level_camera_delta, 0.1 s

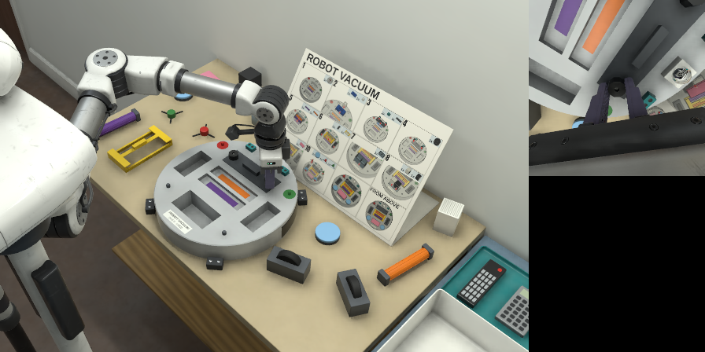R 9 1028 988, -1 100 0, -5 0 100, 24. Base. Camera 1906, 0 72 70, 100 0 0

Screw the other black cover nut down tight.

R500498500500486500515 B500500500
